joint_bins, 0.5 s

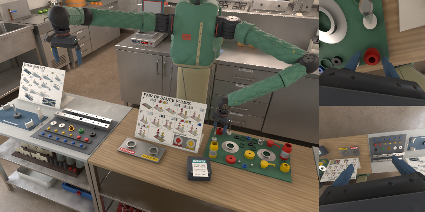R joints 107 56 -93 78 97 -103 23, 863 -516 584, 0 0 -100, 0 -100 0, 110. L joints 79 56 -122 125 58 -61 44, 513 260 36, 0 0 -100, -58 -82 0, 63. Torso joints 776. Base. Camera 1820 171 1044, -81 -20 -55, -24 97 0

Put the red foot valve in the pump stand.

128 128 128 128 128 128 128 255 128 128 128 128 128 128 128 84 128 128 128 128
